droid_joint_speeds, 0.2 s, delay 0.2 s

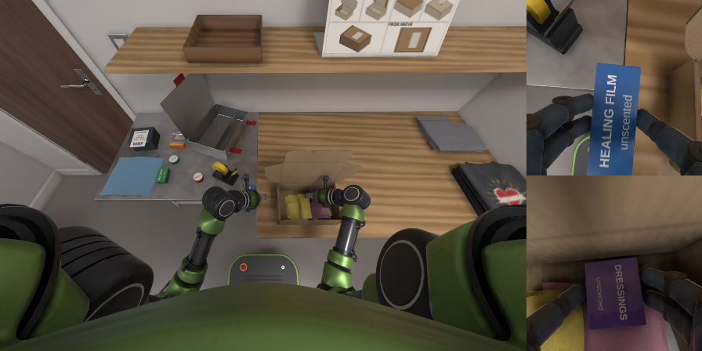R joints 22 -16 120 46 -96 67, 433 -252 32, 44 0 -90, 0 -100 0, 54, tips 0 -36 146, 12 35 146, -12 35 147. L joints -27 -20 142 25 -81 111, 382 52 141, 47 0 -88, 0 -100 0, 35, tips 0 26 145, 12 -26 146, -12 -26 146. Torso joints 613. Base. Head 0 60. Camera 98 0 802, 50 0 -87, 0 -100 0

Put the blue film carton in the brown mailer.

[0.06, -0.06, 0.37, 0.05, -0.21, 0.18, 0.57, 0.000, 0.000, 0.000, 0.000, 0.000, 0.000, 0.000, 0.000, 0.000, 0.00, 0.00, 0.00, 0.00, 0.00, 0.00, 0.84, 0.000, 0.000, 0.000, 0.000, 0.000, 0.000, 0.000, 0.000, 0.000, 0.000, 0.000, 0.000, 0.00, 0.00, 0.00]
